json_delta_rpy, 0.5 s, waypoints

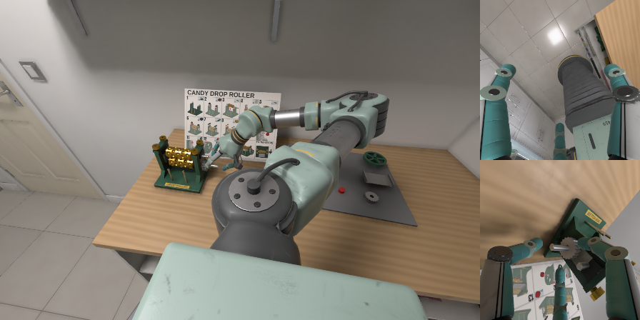R 220 -589 92, 57 0 -82, 82 -1 57, 64, tips 0 -40 147, 34 20 147, -35 21 147. L 452 11 433, 0 0 -100, 0 -100 0, 142, tips 0 82 147, 71 -41 147, -71 -41 147. Base. Head -80 42. Camera 37 -85 582, 13 -73 -67, -98 -18 0

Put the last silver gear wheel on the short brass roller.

{"right": {"position": {"x": -6.5, "y": 0.4, "z": 96.6}, "rotation": {"roll": 0.1, "pitch": 0.1, "yaw": 0.1}, "grip": 0.40, "thumb": {"thumb_x": 0.0, "thumb_y": 4.0, "thumb_z": -1.0}, "index": {"index_x": -5.5, "index_y": -3.5, "index_z": -1.5}, "middle": {"middle_x": 5.4, "middle_y": -3.3, "middle_z": -1.5}}, "left": {"position": {"x": 1.0, "y": 0.0, "z": -0.4}, "rotation": {"roll": 0.0, "pitch": 0.1, "yaw": 0.0}}, "base": {"forward": 0.1, "left": 0.0, "turn_left": 0.0}, "head": {"pan": 0.1, "tilt": 0.0}}
